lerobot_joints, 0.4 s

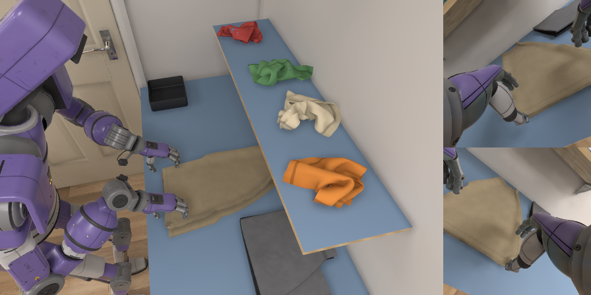R joints 8 10 -31 135 -22 -80 29, 348 -68 829, 9 0 -100, 100 0 9, 70, tips 15 4 125, 21 89 125, 4 89 125, -13 90 122. L joints 19 38 -40 138 -9 -81 54, 349 128 829, 9 0 -100, -100 0 -9, 70, tips 15 -4 124, 21 -89 125, 4 -89 125, -13 -90 122. Torso joints 451. Base. Camera 440 -557 1700, 12 64 -76, 98 -22 -3
{"right_j1.pos": 8.2, "right_j2.pos": 9.5, "right_j3.pos": -31.5, "right_j4.pos": 134.6, "right_j5.pos": -21.6, "right_j6.pos": -80.1, "right_j7.pos": 29.1, "right_grip.pos": 73, "right_thumb_x.pos": 14.8, "right_thumb_y.pos": 4.1, "right_thumb_z.pos": 124.5, "right_index_x.pos": 21.2, "right_index_y.pos": 89.1, "right_index_z.pos": 125.4, "right_middle_x.pos": 4.1, "right_middle_y.pos": 89.1, "right_middle_z.pos": 125.3, "right_ring_x.pos": -12.8, "right_ring_y.pos": 90.0, "right_ring_z.pos": 121.7, "left_j1.pos": 18.7, "left_j2.pos": 38.1, "left_j3.pos": -39.9, "left_j4.pos": 138.3, "left_j5.pos": -8.5, "left_j6.pos": -81.3, "left_j7.pos": 53.8, "left_grip.pos": 73, "left_thumb_x.pos": 15.0, "left_thumb_y.pos": -3.9, "left_thumb_z.pos": 124.0, "left_index_x.pos": 20.8, "left_index_y.pos": -88.9, "left_index_z.pos": 125.0, "left_middle_x.pos": 3.9, "left_middle_y.pos": -89.2, "left_middle_z.pos": 125.1, "left_ring_x.pos": -12.6, "left_ring_y.pos": -89.9, "left_ring_z.pos": 121.5, "t1.pos": 451.4, "forward.pos": 0.0, "left.pos": 0.0, "turn_left.pos": 0.0}

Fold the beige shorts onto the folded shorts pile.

{"right_j1.pos": 8.3, "right_j2.pos": 12.1, "right_j3.pos": -33.0, "right_j4.pos": 129.7, "right_j5.pos": -22.2, "right_j6.pos": -75.4, "right_j7.pos": 34.2, "right_grip.pos": 73, "right_thumb_x.pos": 14.9, "right_thumb_y.pos": 4.8, "right_thumb_z.pos": 124.5, "right_index_x.pos": 21.1, "right_index_y.pos": 89.3, "right_index_z.pos": 125.3, "right_middle_x.pos": 4.2, "right_middle_y.pos": 88.5, "right_middle_z.pos": 125.2, "right_ring_x.pos": -12.8, "right_ring_y.pos": 90.2, "right_ring_z.pos": 121.7, "left_j1.pos": 17.3, "left_j2.pos": 38.5, "left_j3.pos": -40.5, "left_j4.pos": 133.3, "left_j5.pos": -10.1, "left_j6.pos": -75.4, "left_j7.pos": 55.2, "left_grip.pos": 73, "left_thumb_x.pos": 15.0, "left_thumb_y.pos": -4.0, "left_thumb_z.pos": 124.0, "left_index_x.pos": 20.8, "left_index_y.pos": -88.6, "left_index_z.pos": 125.0, "left_middle_x.pos": 4.0, "left_middle_y.pos": -89.4, "left_middle_z.pos": 125.1, "left_ring_x.pos": -12.5, "left_ring_y.pos": -90.2, "left_ring_z.pos": 121.4, "t1.pos": 451.8, "forward.pos": 0.0, "left.pos": 0.1, "turn_left.pos": 0.0}
